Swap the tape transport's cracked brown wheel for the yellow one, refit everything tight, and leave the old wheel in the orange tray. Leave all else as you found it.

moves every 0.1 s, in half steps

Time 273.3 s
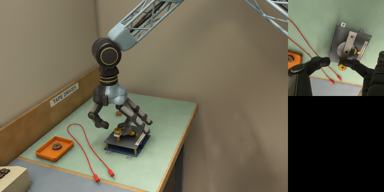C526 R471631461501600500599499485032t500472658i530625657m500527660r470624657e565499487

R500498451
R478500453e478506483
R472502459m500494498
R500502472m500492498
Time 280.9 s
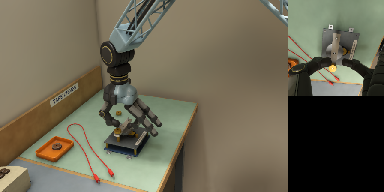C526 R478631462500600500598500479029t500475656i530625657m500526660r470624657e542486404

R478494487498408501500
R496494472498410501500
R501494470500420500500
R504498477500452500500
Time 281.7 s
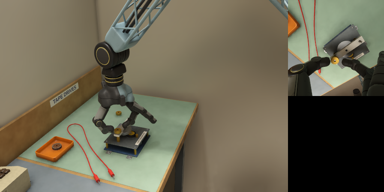C526 R476630456500600500588500547032t500472658i530625657m500526660r470624657e545482410

hold
Rt500502500
Rt500505500m500496500
Rt500506500m500495500
hold
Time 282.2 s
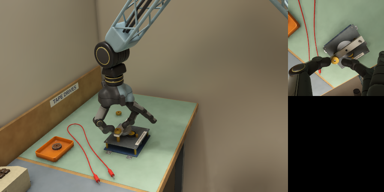C526 R475629456500600500589500546026t500475658i530625657m500524660r470624657e545482410

Rt500499500m500495500
Rm500495500
Rm500495500
R500500500500504500500m500495500
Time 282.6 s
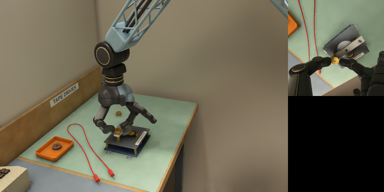C526 R476630457500600500589500546021t500474658i530625657m500518660r470624657e545482410

R500500500500514500500m500495500
R500500500500524500500m500495500
R500500500500530500500t500502499m500499499r500500501
R499500498500534500500t500504498i500497503m500496497r500498502
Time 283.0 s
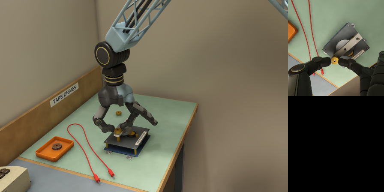C526 R476630457500600500594500533019t500474658i530625657m500516661r470625656e545482408

R499500498500534500500t500507497i500493506m500492495r500494505
R499500498500534500500t500507497i500493506m500489494r500493506
R499500498500534500500i500492506r500492506
R500500500500534500500t500507497i500492506m500488494r500492506
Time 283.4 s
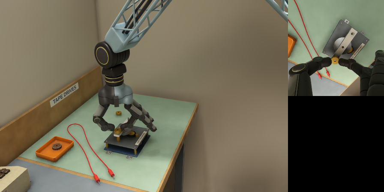C526 R476630456500600500600500510017t500476658i530618663m500517660r470618662e544484405

R500500500503534501500i500492506r500492506
R499498498503534501500i500492505r500492505
R499498498500534500500i500492505r500492505
R497500499500532500500i500492505r500492505
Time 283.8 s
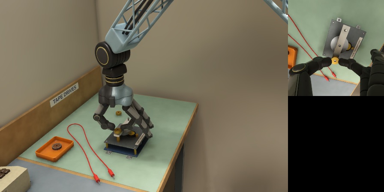C526 R476630456500600500599500487017t500476658i530608670m500517660r470608669e543485401

R500500500500498500500i500492505r500492505
Ri500493504r500492505
Ri500496502r500492504
hold
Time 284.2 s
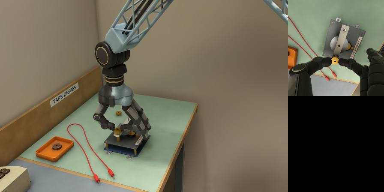C526 R476630456500600500599500487017t500476658i530600674m500517661r470599674e543485401

R500500500i500498501
Rt500506498m500489495r500498501
Rt500502499i500499500m500495498r500501500
R500500500500498500500t500499500i500501500m500501500
hold
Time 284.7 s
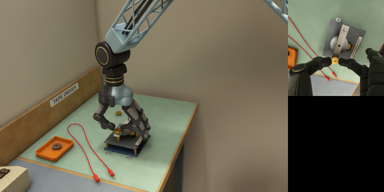C526 R476630456500600500599500488017t500476658i530598675m500517661r470597676e543485401

Rt500499500
Rt500498500i500504497m500503500r500505497
Rt500495500i500511493m500507500r500515491
R501486502500498500500t500496500i500513491r500516490
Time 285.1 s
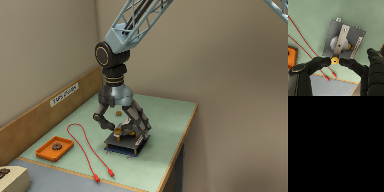C526 R476630456500600500599500488022t500474658i530603673m500520661r470602673e543485402

R500470504500496500500t500498500i500516489r500516489
R498460524500472500500t500501500i500515489r500514490
R496460551500444500500t500501500i500512491r500511492
R494474573500420500500r500507494
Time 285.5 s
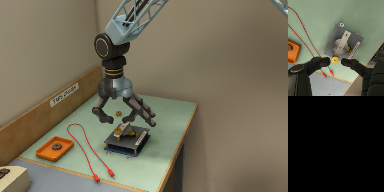C526 R475623461500600501600500507028t500473658i530622660m500524661r470622660e546481406

R494488579497412499500
R493500578497410499500i500501499m500500499r500501499
R491502578498408501500r500505496
R492500580500408500500r500505496
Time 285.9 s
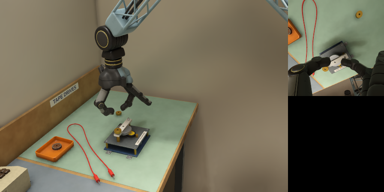C526 R474622477500600500577500564028t500473658i530624658m500524660r470621660e546481423

R492498580500408500500
R491500578498410501500i500502498
R491500578498408501500
R492500580498406501500
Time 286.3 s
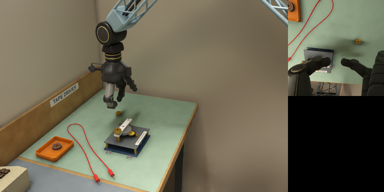C526 R472621493500600500523500597028t500473658i530623659m500524660r470623658e548484439

R491502578500406500500
R491506578498408501500
R493510578498408501500
R492530574498412501500
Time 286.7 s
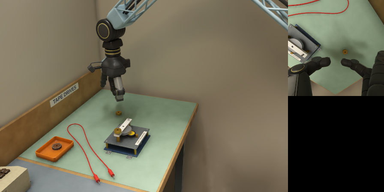C526 R470622508501600500459500591028t500473658i530623659m500524660r470623658e550490455

R493560565501422502500
R494582547501442502500
R499576526501468502500
R499552509
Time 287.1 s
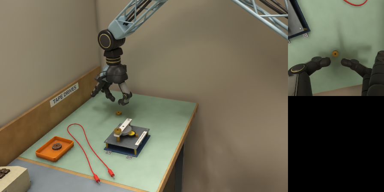C526 R469635519500600500425500566028t500473658i530623659m500524660r470623658e548500468

R501524497
hold
hold
hold
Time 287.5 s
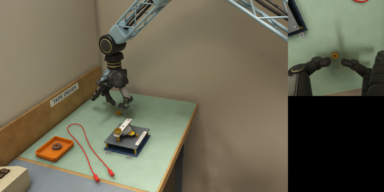C526 R469639519500600500425500566028t500473658i530623659m500524660r470623658e547502468

hold
R501518502
R503536501
R503546501499500498500
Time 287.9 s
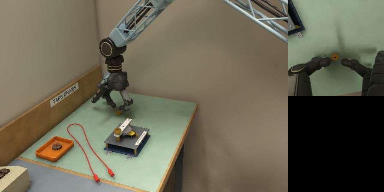C526 R469643519500600500425500566028t500473658i530623659m500524660r470623658e546503469

R503538501
R503522501
hold
hold
hold
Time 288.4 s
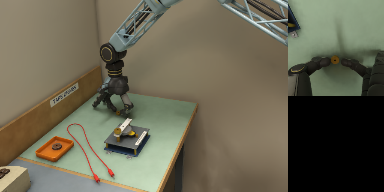C526 R469647519500600500425500566028t500473658i530623659m500524660r470623658e545507470

Rt500502500i500502498m500499500
Rt500505500m500495500
hold
Rt500504500m500495500
Rt500503500m500495500
Rt500499500m500499500
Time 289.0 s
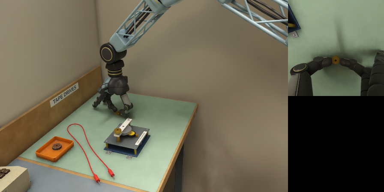C526 R469647519500600500425500566019t500477658i530622660m500520660r470623658e545506470

Rt500501499i500501499m500496498r500499500
Rt500501498i500499501m500496497r500497502
Rt500503498i500498502m500495497r500497503
Ri500497502m500495499r500499501
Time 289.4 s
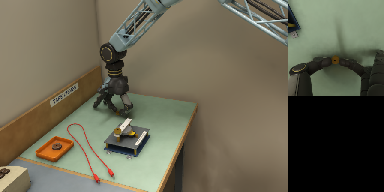C526 R469647519500600500425500566019t500477658i530620661m500518659r470617664e545507470

Rr500501499
R500488500i500498501m500495499r500500499
R500470500i500495504r500499500
R499438498500496500500t500504498i500493505m500494497
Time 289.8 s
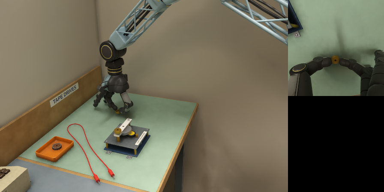C526 R469643519500600500425500566018t500477658i530616664m500518660r470612667e546505469

R501408497500492500500t500505498i500492505r500502498
R502396489500470500500m500493497r500503498
R507404474498436501500t500506498i500494504m500492496r500502498
R511430462498408501500i500493504m500491495r500502499
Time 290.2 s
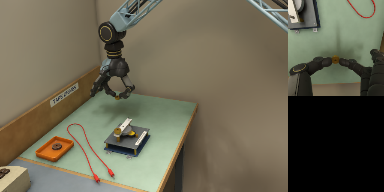C526 R470624515500600500408500540018t500477658i530608669m500518660r470612668e553494467

R513462456499394498500t500507497i500493504m500490495r500499500
R515486454499390498500i500493504m500489495r500495503
R514498452497388499500t500508496i500493503r500494504
R515498456498388501500i500494503r500492505
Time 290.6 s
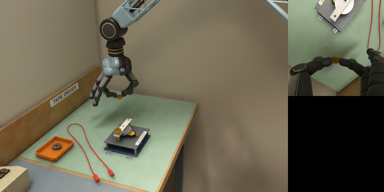C526 R473621506500600500406500465018t500477658i530599674m500518660r470608670e560487469

R516500453498388501500
R516502453498390501500
R514500454497390499500i500498501m500488494r500497502
R515498456500390500500
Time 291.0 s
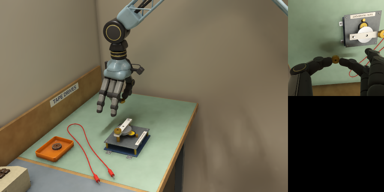C526 R477621497500600500458500409018t500477658i530596676m500519661r470602673e567485474

R515500456500388500500
R517500455498390501500
R518500457497390499500r500501499
R518500457497390499500e529506536
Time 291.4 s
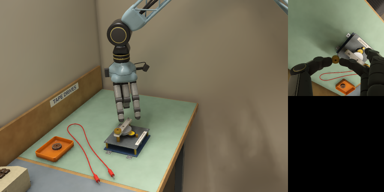C526 R480621488500600500533500406018t500477658i530595676m500519661r470601674e572484478

R517498455498388501500e529510536
R516500458498392501500r500498501e525510533
R514504458498396501500e520514531
R511512466500414500500
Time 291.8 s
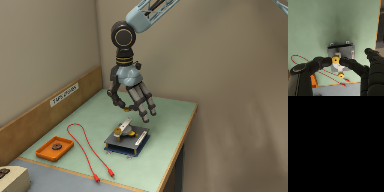C526 R483622480500600500589500454018t500477658i530595676m500519661r470601674e577486485

R509526477500442500500
R506526487498468501500
R502516493
hold
